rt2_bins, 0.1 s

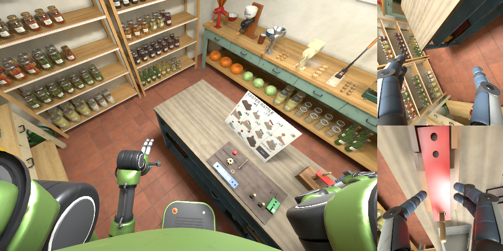R 303 -801 132, -2 2 -100, -57 82 3, 52, tips 0 -35 145, 12 34 146, -12 34 146. L 370 220 271, 69 0 -72, -72 0 -69, 126, tips 0 75 145, 12 -74 147, -12 -74 147. Base. Camera 101 1 987, 54 3 -84, 6 -100 0

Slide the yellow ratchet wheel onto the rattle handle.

0 131 136 142 126 128 147 148 128 128 128 128 128 128 128 128 128 128 128 128 128 128 128 0 128 128 128 128 128 128 128 128 128 128 128 128
